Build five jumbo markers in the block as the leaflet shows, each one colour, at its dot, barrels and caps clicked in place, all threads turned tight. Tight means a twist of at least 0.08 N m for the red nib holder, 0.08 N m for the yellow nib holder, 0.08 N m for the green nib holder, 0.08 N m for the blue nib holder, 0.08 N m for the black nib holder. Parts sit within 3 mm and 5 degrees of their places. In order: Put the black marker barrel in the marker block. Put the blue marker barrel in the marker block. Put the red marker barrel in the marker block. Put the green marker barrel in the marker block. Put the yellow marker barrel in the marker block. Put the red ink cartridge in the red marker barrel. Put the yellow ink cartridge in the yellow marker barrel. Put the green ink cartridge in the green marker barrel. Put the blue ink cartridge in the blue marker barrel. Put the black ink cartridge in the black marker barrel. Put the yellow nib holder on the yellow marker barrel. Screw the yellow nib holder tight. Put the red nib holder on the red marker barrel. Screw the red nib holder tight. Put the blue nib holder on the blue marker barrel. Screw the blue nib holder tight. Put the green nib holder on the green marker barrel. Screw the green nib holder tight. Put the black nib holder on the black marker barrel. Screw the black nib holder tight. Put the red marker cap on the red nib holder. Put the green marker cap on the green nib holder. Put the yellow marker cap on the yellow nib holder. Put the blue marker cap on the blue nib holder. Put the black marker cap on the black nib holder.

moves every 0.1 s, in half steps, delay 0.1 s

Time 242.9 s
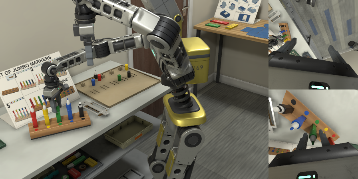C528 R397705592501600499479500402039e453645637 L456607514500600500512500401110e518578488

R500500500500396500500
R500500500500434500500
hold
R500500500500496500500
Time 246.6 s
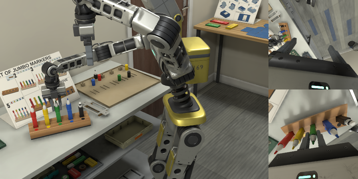C528 R397705592500600500599500515024e454650635 L456607514500600500512500401110e518578488

R500502500500604500515
R500502500500566500500
hold
hold
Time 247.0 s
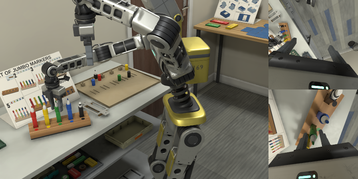C528 R397706592500600500586500448039e454651635 L456607514500600500512500401110e518578488

R500498500500492500500
R498500500500454500500
R498500500500412500500
R500500500498392500500
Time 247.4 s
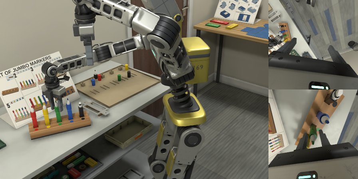C528 R397705592500600500591500459039e454650635 L456607514500600500512500401110e518578488

R500498500498388500500
R500500500500388500500
R500500500500386500500
R500500500500386500500
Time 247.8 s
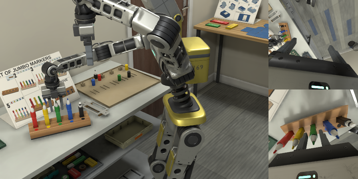C528 R397705592500600500592500538039e454649636 L456607514500600500512500401110e518578488

R500500500500388500500
R500500500500388502500
R500500500498388500500
R498500500500388500500
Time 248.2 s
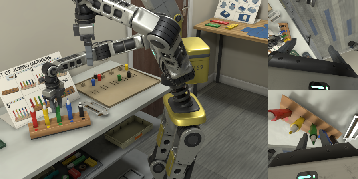C528 R397705592500600500534500594039e454648636 L456607514500600500512500401110e518578488

R500500500500386500500
R501500498500386500500
R500500500498388500500
R500500500498388500500
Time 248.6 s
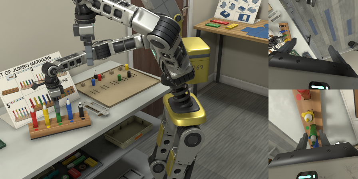C528 R397705592500600500453500588039e453647636 L456607514500600500512500401110e518578488

R499500502500388500500
R500498500500386500500
R501498498500386500500
R500500500500388500500
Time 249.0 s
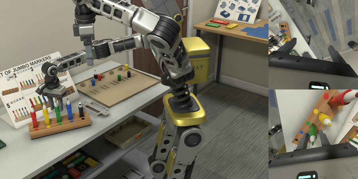C528 R397705592500600499403500525039e453646637 L456607514500600500512500401110e518578488

R500502500500388500500
R500502500498388500500
R500500500498394500500
R500498500500432500500
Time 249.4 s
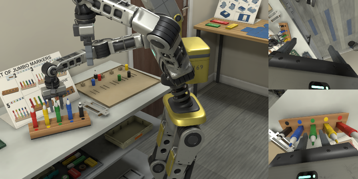C528 R397706592500600499416500445039e453645637 L456607514500600500512500401110e518578488

hold
R500500500
R500500500500500500461
R500500500
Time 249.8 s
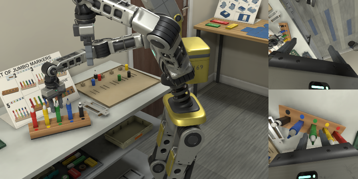C528 R397705592501600500436500423039e453645637 L456607514500600500512500401110e518578488

hold
hold
hold
hold
R500500500500546500500e503510503
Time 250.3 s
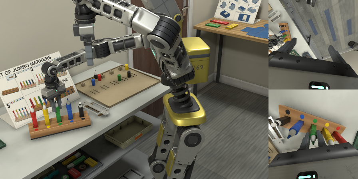C528 R397705592500600500437500423024e453645637 L456607514500600500512500401110e518578488

R500502500500590500500
R500502500500608500500
R500502500500610500500
R500502500500610500500
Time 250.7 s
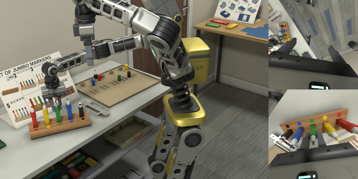C528 R397705592500600499403500474024e453646637 L456607514500600500512500401110e518578488

R500502500500610500500
R500502500500610498500
R500502500500610498500
R500502500500610500500
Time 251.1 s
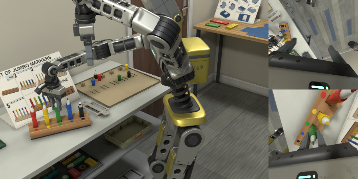C528 R397705592500600499415500553024e453647637 L456607514500600500512500401110e518578488

R502502500500610500500
R500502500500610500500
R500502500500610498500
R500502500500610498500
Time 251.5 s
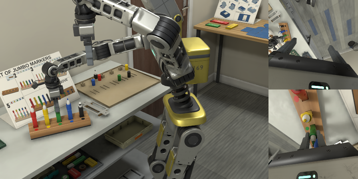C528 R397706592500600500479500598024e453648637 L456607514500600500512500401110e518578488

R500502498500610500500
R500502498500610500500
R500502498500610500500
R500502500498610500500
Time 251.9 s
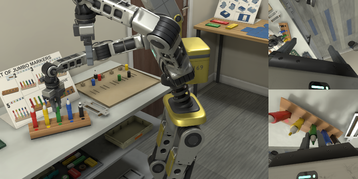C528 R397706592500600501557500582024e454648636 L456607514500600500512500401110e518578488

R500502500498610500500
R500502500498610500500e501514498
R500502498500608500500
R500502498500600500500
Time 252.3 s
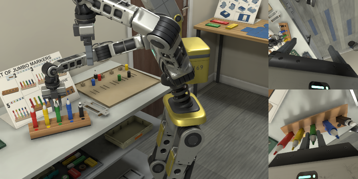C528 R397706592500600500599500516024e454650636 L456607514500600500512500401110e518578488

R500502498500590500500
R500502500498576500500
R500502502500562500500
R500502502500536498500
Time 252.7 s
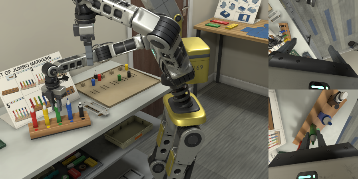C528 R397706592500600500590500457024e454651635 L456607514500600500512500401110e518578488

hold
R500502500500504500500
hold
hold
R500500500500492500500
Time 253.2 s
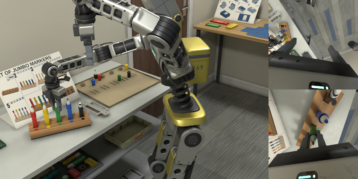C528 R397706592500600500585500448024e454651635 L456607514500600500512500401110e518578488

R500500500500482500500
R500500500500484500500
R500500500500492500516
hold
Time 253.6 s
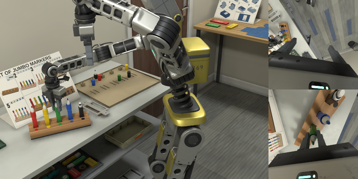C528 R397706592500600500589500455024e454651635 L456607514500600500512500401110e518578488

hold
hold
R500496500
R500472500
R499446504
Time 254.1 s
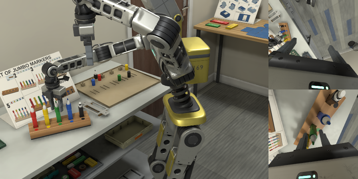C528 R397706592500600500590500456040e454651635 L456607514500600500512500401110e518578488

R504430526500496500500
R512430551500490500503
R519446578500482500500
R523466597500472498500
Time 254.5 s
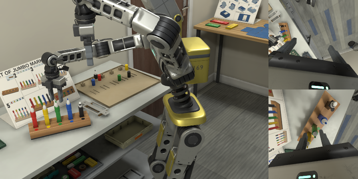C528 R398692597500600500591500459043e453647643 L456607514500600500512500401110e518578488

R526482607501466498500
R526488607501464498500
R527492607500464500500
R526492607500462500500
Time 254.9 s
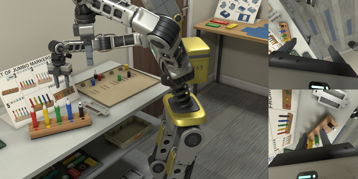C528 R403687619500600500598500481043e456647665 L456607514500600500512500401110e518578488

R526496609500462498500
R526496609500464498500
R526498607500464500500
R526500607502464500500
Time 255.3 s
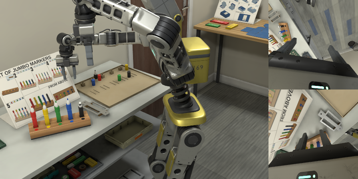C528 R409686642500600500600500509043e465647684 L456607514500600500512500401110e518578488

R526502607502464500500
R526504607500464500500
R526504607500464500500
R526506607500464500500
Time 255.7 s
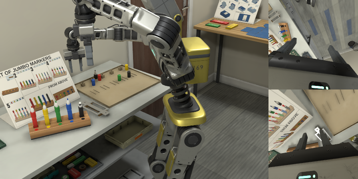C528 R414686665499600500594500535043e477645698 L456607514500600500512500401110e518578488

R526508607500462498500
R526510607502462500500
R526512607502464500500
R526514607500464500500
